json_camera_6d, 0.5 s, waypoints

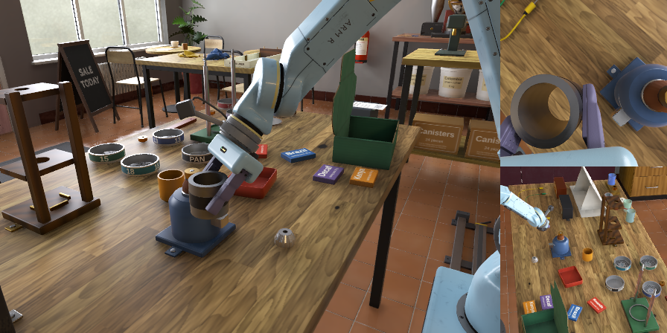R -77 33 589, -60 80 2, -43 -34 83, 57. Camera 401, -1 -92 -39
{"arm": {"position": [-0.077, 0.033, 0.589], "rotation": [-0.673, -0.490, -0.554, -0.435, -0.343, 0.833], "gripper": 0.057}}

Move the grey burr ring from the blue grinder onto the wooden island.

{"arm": {"position": [-0.057, 0.129, 0.570], "rotation": [-0.638, -0.467, -0.612, -0.524, -0.319, 0.790], "gripper": 0.049}}
